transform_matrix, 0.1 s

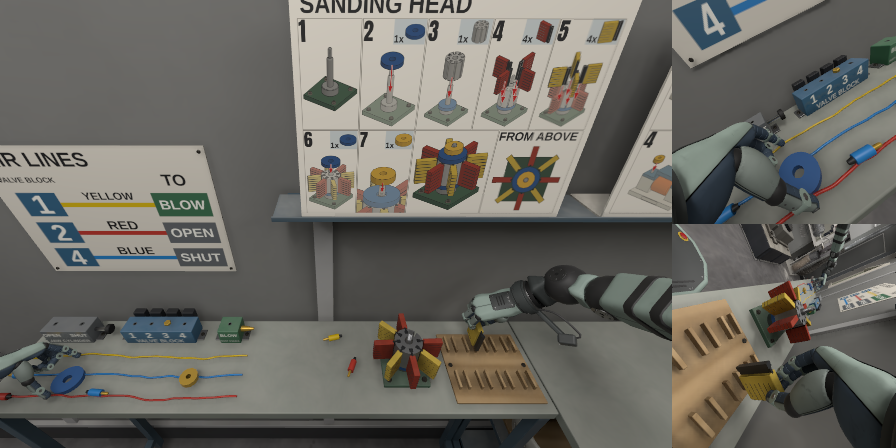R 556 -320 88, 31 0 -95, 1 100 1, 7, tips 13 29 104, 20 49 105, 6 48 106, -8 34 53. L 473 587 32, 1 -41 -91, -100 1 -1, 50, tips 12 3 105, 13 -82 106, 5 -36 62, -8 -33 55. Base. Head 0 35. Camera 143 1 652, 82 0 -58, 0 -100 0
right matrix: -0.951 0.009 0.309 0.556 0.011 1.000 0.005 -0.320 -0.309 0.008 -0.951 0.088; gripper: 0.007; thumb: 0.013 0.029 0.104; index: 0.020 0.049 0.105; middle: 0.006 0.048 0.106; ring: -0.008 0.034 0.053
left matrix: -0.009 -1.000 0.008 0.473 -0.912 0.005 -0.409 0.587 0.409 -0.011 -0.912 0.032; gripper: 0.050; thumb: 0.012 0.003 0.105; index: 0.013 -0.082 0.106; middle: 0.005 -0.036 0.062; ring: -0.008 -0.033 0.055
base: 0.000 0.000 0.000
head: -0.002 0.609

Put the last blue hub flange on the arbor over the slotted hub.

right matrix: -0.950 0.053 0.308 0.555 0.052 0.999 -0.010 -0.313 -0.308 0.007 -0.951 0.123; gripper: 0.000; thumb: 0.014 0.045 0.098; index: 0.019 0.042 0.103; middle: 0.005 0.041 0.102; ring: -0.008 0.034 0.051
left matrix: -0.009 -1.000 0.008 0.473 -0.912 0.005 -0.410 0.588 0.409 -0.011 -0.912 0.031; middle: 0.005 -0.036 0.061; ring: -0.008 -0.033 0.056
